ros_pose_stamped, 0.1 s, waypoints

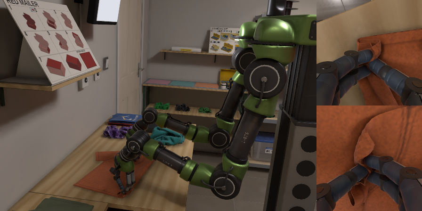R 575 -189 29, 0 0 -100, -98 -19 0, 0, tips 0 -10 145, 12 3 147, -12 3 146. L 548 102 26, -1 0 -100, 91 -42 -1, 0, tips 0 7 145, 12 -4 146, -12 -4 147. Base. Camera 266 1129 678, 14 -95 -27, -99 -16 4
right_pose: {position: {x: 0.5750, y: -0.1892, z: 0.0289}, orientation: {x: -0.771, y: 0.637, z: 0.001, w: 0.001}}
right_gripper: {position: 0.0000}
right_thumb: {thumb_x: 0.0000, thumb_y: -0.0101, thumb_z: 0.1451}
right_index: {index_x: 0.0115, index_y: 0.0031, index_z: 0.1467}
right_middle: {middle_x: -0.0115, middle_y: 0.0025, middle_z: 0.1460}
left_pose: {position: {x: 0.5482, y: 0.1022, z: 0.0261}, orientation: {x: -0.843, y: -0.538, z: 0.003, w: 0.003}}
left_gripper: {position: 0.0000}
left_thumb: {thumb_x: 0.0000, thumb_y: 0.0074, thumb_z: 0.1453}
left_index: {index_x: 0.0115, index_y: -0.0040, index_z: 0.1462}
left_middle: {middle_x: -0.0115, middle_y: -0.0042, middle_z: 0.1471}
base: {forward: 0.0000, left: 0.0000, turn_left: 0.000}

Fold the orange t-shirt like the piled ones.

right_pose: {position: {x: 0.5662, y: -0.1886, z: 0.0305}, orientation: {x: -0.773, y: 0.635, z: 0.002, w: -0.002}}
right_thumb: {thumb_x: 0.0000, thumb_y: 0.0124, thumb_z: 0.1329}
right_index: {index_x: 0.0115, index_y: -0.0153, index_z: 0.1370}
right_middle: {middle_x: -0.0115, middle_y: -0.0133, middle_z: 0.1377}
left_pose: {position: {x: 0.5483, y: 0.1021, z: 0.0257}, orientation: {x: -0.846, y: -0.533, z: 0.005, w: 0.004}}
left_gripper: {position: 0.0001}
left_thumb: {thumb_x: 0.0000, thumb_y: -0.0146, thumb_z: 0.1327}
left_index: {index_x: 0.0115, index_y: 0.0127, index_z: 0.1375}
left_middle: {middle_x: -0.0115, middle_y: 0.0145, middle_z: 0.1372}
base: {forward: -0.0002, left: -0.0004, turn_left: 0.000}
